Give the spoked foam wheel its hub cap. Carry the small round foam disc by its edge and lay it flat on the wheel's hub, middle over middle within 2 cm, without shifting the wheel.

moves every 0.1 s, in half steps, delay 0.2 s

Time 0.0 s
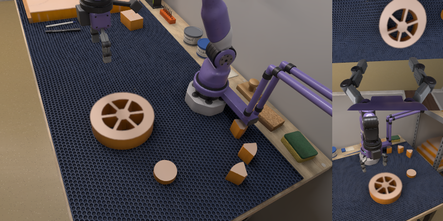C547 R469592385500600500546500411082

hold
R509502490
R523506475
R540516456
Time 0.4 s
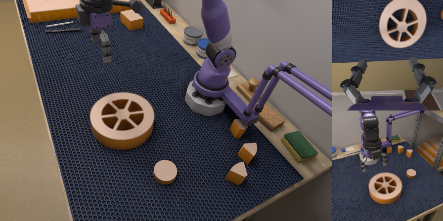C547 R470593384500600500546500411082

R553526441
R560534433
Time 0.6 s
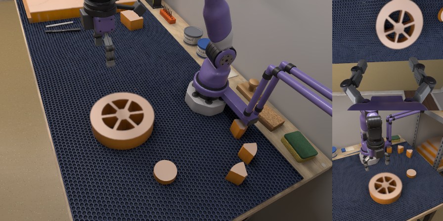C547 R474594380500600500546500411082

R562542433
R560548433
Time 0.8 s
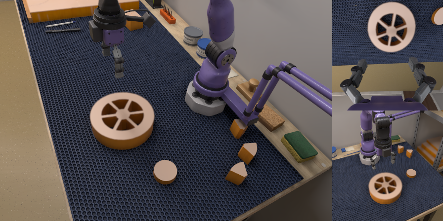C547 R481598372500600500546501411082

R558552435
R557556437
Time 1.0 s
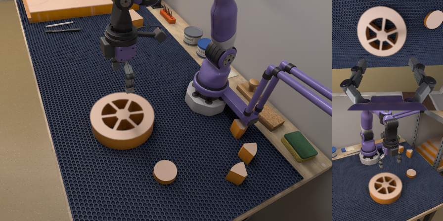C547 R488603365499600501546501411082

R555560439
R555562441
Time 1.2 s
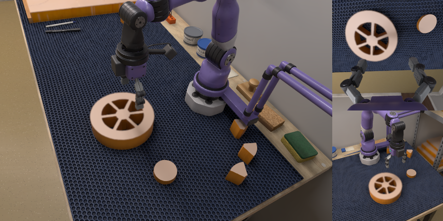C547 R494610358499600501546501411082

R553564441
R551566441
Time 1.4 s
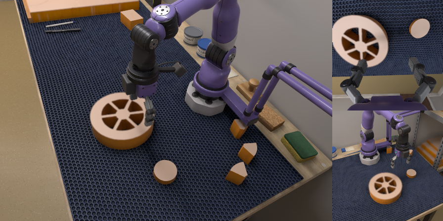C547 R500617352499600501546501411082

R551570443
R547568448
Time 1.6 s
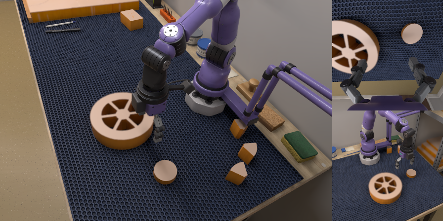C547 R506624345499600501546501411082

R540564456
R532556464
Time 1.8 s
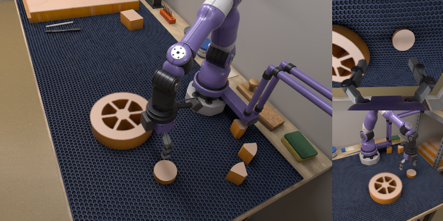C547 R511632340499600501546501411082

R523544473
R513528485
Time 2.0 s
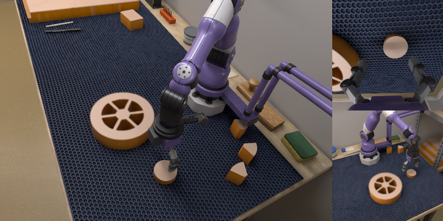C547 R515638336500600501546501411082

hold
R500502498
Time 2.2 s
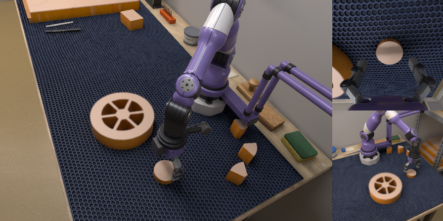C547 R517641334500600501546501411082

hold
hold
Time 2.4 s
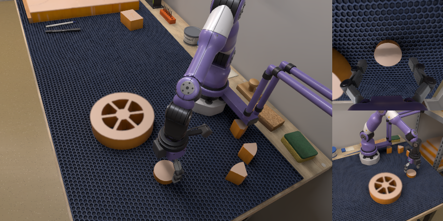C547 R517642334500600500546500411082

R500510500
R500528498500500500480
R500534498
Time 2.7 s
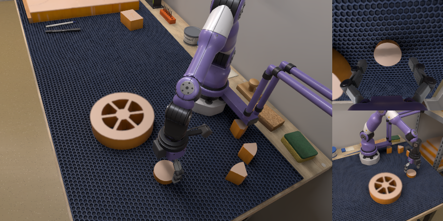C547 R517642334500600500546500411082

R500528500500500500481
R500516500
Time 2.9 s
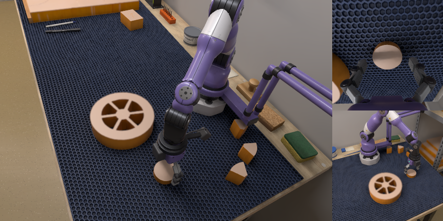C547 R517646333500600500546500411082

R500506500
hold
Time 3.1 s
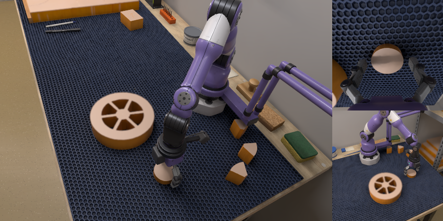C547 R517648334500600500546500411073

hold
R500500500500500500497
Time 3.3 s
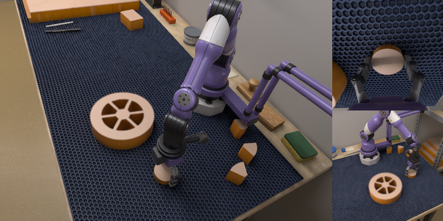C547 R517649334500600500546500411064

hold
R500500500500500500496
R500500500500500500509
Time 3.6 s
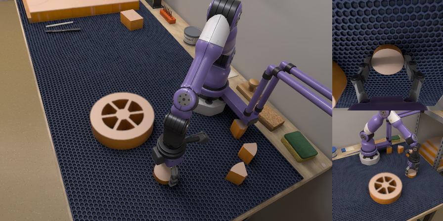C547 R517649334500600500546500411063

hold
R500500500500500500490
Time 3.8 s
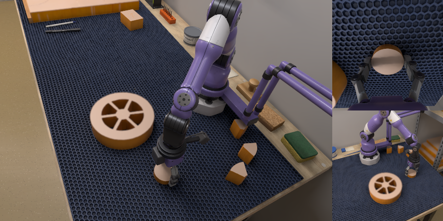C547 R517649334500600500546500411063

R500500500500500500504
hold
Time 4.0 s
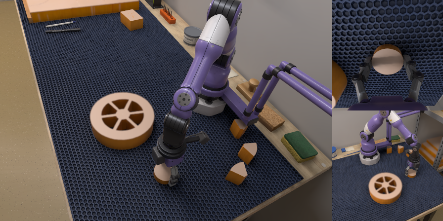C547 R517648334500600500546500411061

hold
hold
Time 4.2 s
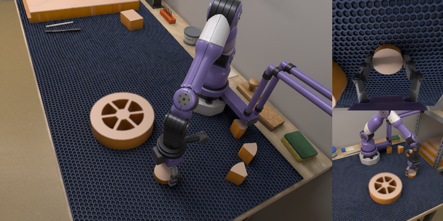C547 R517648334500600500546500411060

hold
hold
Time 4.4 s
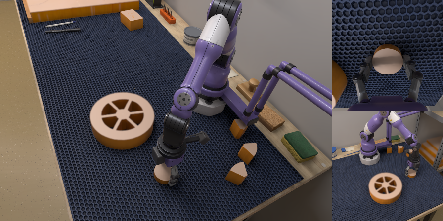C547 R517648334500600500546500411066

R500500500500500500497
hold
hold
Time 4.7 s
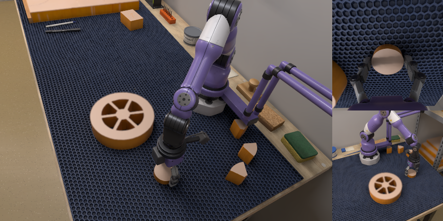C547 R517649334500600500546500411066

hold
hold
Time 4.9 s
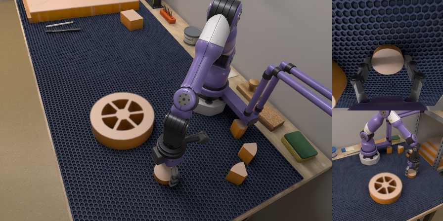C547 R517649334500600500546500411064

hold
hold
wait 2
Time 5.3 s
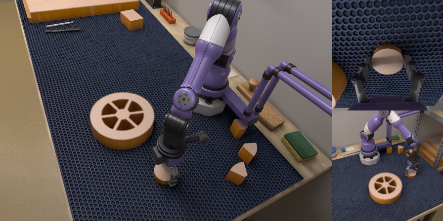C547 R517649334500600500546500411063

hold
R498498500
R498486500
R498470502
R493448510
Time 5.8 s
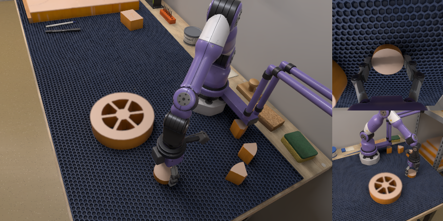C547 R517647334500600500546500411063

R487434517
R481438523
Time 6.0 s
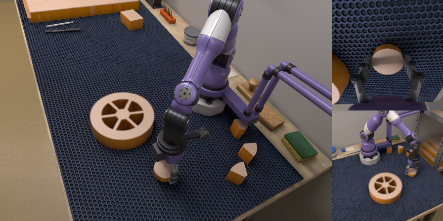C547 R516642334500600500546500411063

R479450527
R485472519
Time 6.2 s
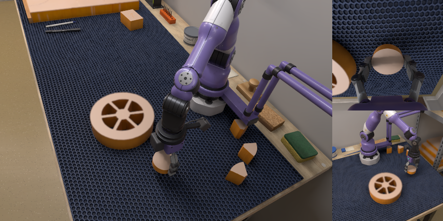C547 R514634337500600500546500411063

hold
hold
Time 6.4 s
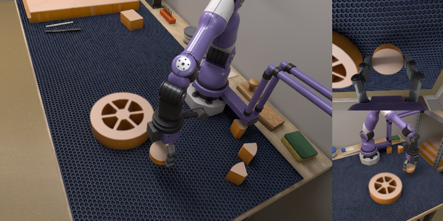C547 R512631339500600500546500411063

hold
R483496519
R466492542
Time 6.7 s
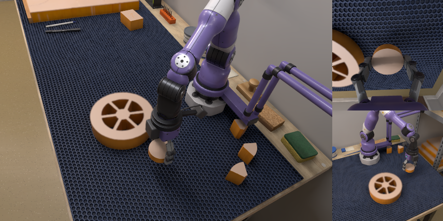C547 R512631339500600500546500411063

R453490562
R442490571
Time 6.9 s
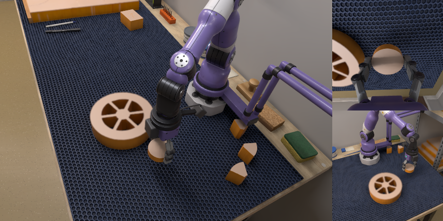C547 R509630342500600500546500411063

R438490575
R440492577
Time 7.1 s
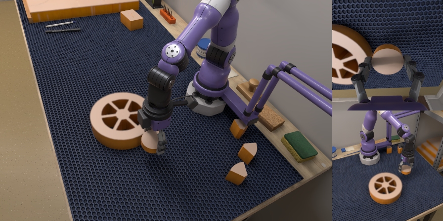C547 R504629350500600500546500411063

R444498573
R448502565
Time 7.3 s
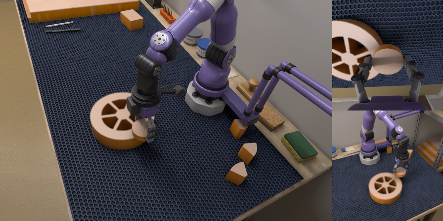C547 R497628358500600499546499411063

R453508556
R462516546
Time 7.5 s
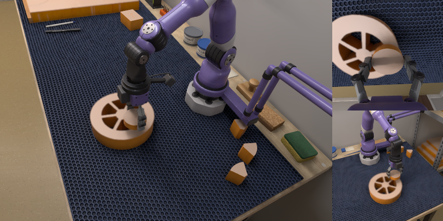C547 R491628365501600499546499411063

R474526531
R487532515
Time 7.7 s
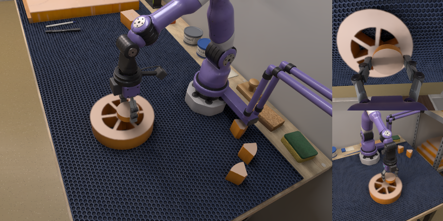C547 R486629371501600500546499411063

R494526506
R498518502
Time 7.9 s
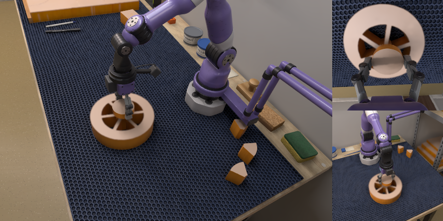C547 R484632374500600500546500411063

R500510500
hold
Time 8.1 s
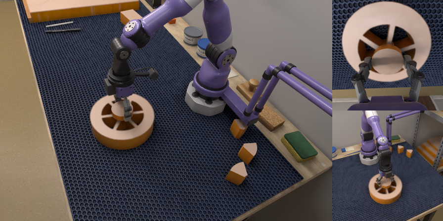C547 R483635374500600500546500411063

hold
R500500500500500500519
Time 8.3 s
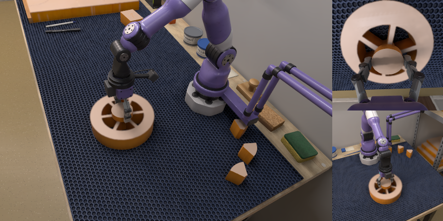C547 R483636374500600500546500411063

hold
hold
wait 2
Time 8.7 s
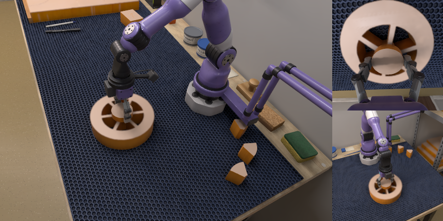C547 R483636374500600500546500411063

hold
R500496500
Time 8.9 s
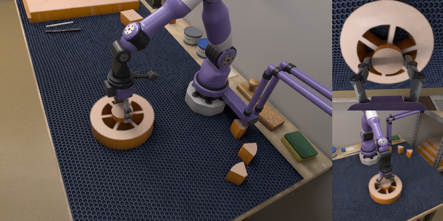C547 R483636374500600500546500411079

R500474500
R500446500
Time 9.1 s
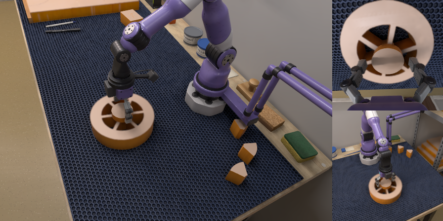C547 R483636374500600500546500411082

R500422500
R500408500
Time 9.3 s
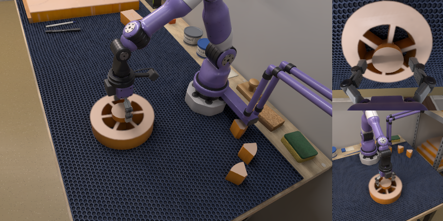C547 R483632374500600500546500411082

R500416500
R500438500
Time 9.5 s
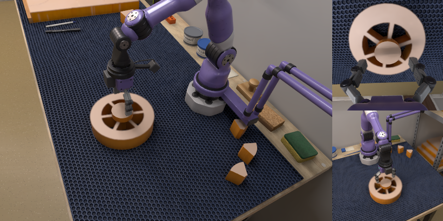C547 R483622374500600500546500411082

R500466500
hold
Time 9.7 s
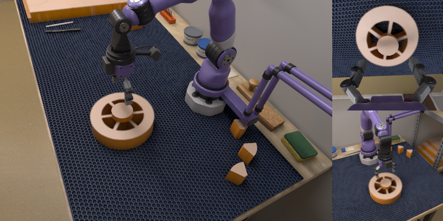C547 R483614374500600500546500411082

hold
R500500500
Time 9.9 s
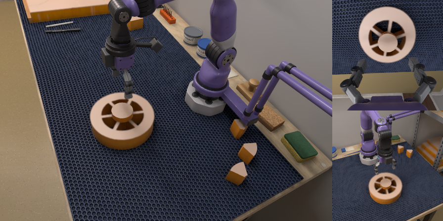C547 R483611374500600500546500411082

hold
hold
